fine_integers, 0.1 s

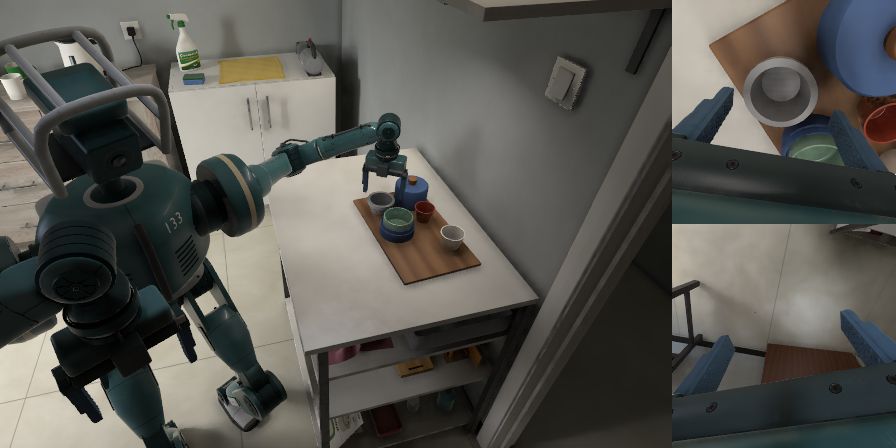R 404 -101 329, 0 0 -100, 0 100 0, 110. L 85 676 86, 0 0 -100, 87 50 0, 99. Base. Camera 768 -99 812, -58 50 -64, 65 76 0
40385,-10073,32869,3,-31409,-5,11000,8496,67554,8644,-15697,-27209,1,9876,0,0,0

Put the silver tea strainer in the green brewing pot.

40397,-10077,32856,1,-31411,-4,11000,8231,67634,8044,-15652,-27180,3,9876,2,-8,2
